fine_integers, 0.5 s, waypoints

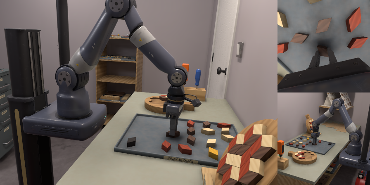R 511 -44 31, 0 1 -100, -18 -98 -1, 28. Base. Camera 514 -855 404, -17 95 -27, 98 19 4
51128,-4402,3076,-31229,2755,1,2757,0,0,0

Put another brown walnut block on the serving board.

50767,-2168,8100,-31063,4234,20,30,20,-15,4
